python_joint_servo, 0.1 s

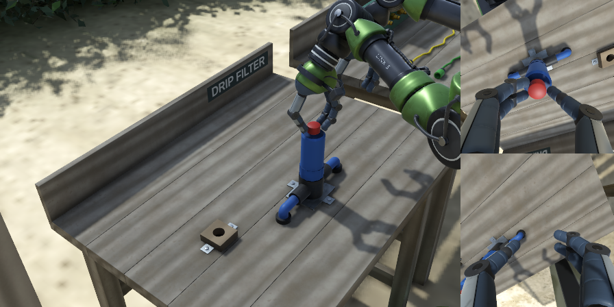R joints -22 4 99 29 -76 132, 484 -4 195, 0 0 -100, -34 -94 0, 54, tips 0 -36 146, 12 34 147, -12 35 147. L joints -15 -6 112 -40 -100 -102, 432 196 203, 0 -1 -100, 31 95 -1, 28, tips 0 24 145, 12 -21 146, -12 -20 146. Torso joints 824. Camera -215 913 847, 64 -48 -60, -63 -78 -6
right.servo_j([-0.380, 0.074, 1.735, 0.513, -1.332, 2.300])
right.gripper.move(0.054)
right.move_thumb(0.000, -0.036, 0.146)
right.move_index(0.012, 0.034, 0.147)
right.move_middle(-0.012, 0.035, 0.147)
left.servo_j([-0.269, -0.099, 1.951, -0.705, -1.751, -1.786])
left.gripper.move(0.028)
left.move_thumb(0.000, 0.024, 0.145)
left.move_index(0.012, -0.021, 0.146)
left.move_middle(-0.012, -0.020, 0.146)
torso.move(0.824)

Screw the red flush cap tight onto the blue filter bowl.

right.servo_j([-0.380, 0.073, 1.736, 0.513, -1.332, 2.300])
right.move_index(0.012, 0.035, 0.147)
left.servo_j([-0.267, -0.041, 1.893, -0.737, -1.942, -1.565])
left.gripper.move(0.027)
left.move_thumb(0.000, 0.026, 0.146)
left.move_index(0.012, -0.017, 0.146)
left.move_middle(-0.012, -0.018, 0.146)
